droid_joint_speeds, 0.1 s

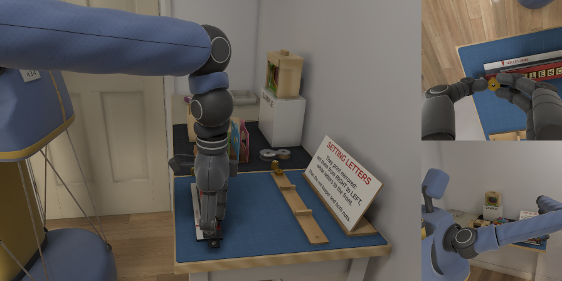R joints 115 56 -120 99 -79 12 45, 758 -464 39, 0 0 -100, 6 100 0, 13, tips 0 -18 158, 15 17 160, -15 17 160. Torso joints 534. Base. Camera 792 -1012 481, -6 91 -41, 100 7 0

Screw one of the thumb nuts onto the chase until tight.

[-0.01, 0.00, 0.04, 0.01, -0.05, -0.03, 1.90, 1.00, 0.000, 0.000, 0.000, 0.000, 0.000, 0.000, 0.000, 0.000, 0.000, -0.008, 0.000, 0.000, 0.00]
